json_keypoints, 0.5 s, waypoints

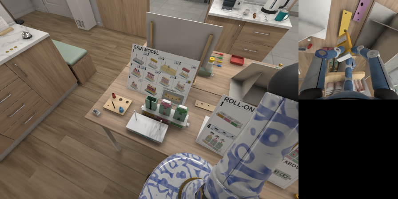R 561 -259 278, 21 -11 -97, 95 -23 23, 22, tips 0 -20 146, 15 8 145, -16 11 147. Base. Camera 6 181 731, 53 24 -81, 41 -91 0
{"arm": {"points": [536.7, -245.3, 394.7, 541.7, -254.2, 273.3, 581.2, -263.9, 282.8], "thumb": [0.0, -19.8, 146.5], "index": [15.2, 8.2, 145.5], "middle": [-16.4, 10.7, 146.7]}, "base": [0.0, 0.0, 0.000]}

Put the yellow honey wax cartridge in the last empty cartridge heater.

{"arm": {"points": [496.8, -89.1, 508.3, 508.6, -96.4, 388.3, 535.1, -97.4, 394.0], "thumb": [0.0, -3.0, 138.5], "index": [-2.2, -0.7, 135.8], "middle": [3.6, -4.0, 134.7]}, "base": [0.0, -0.2, 0.000]}
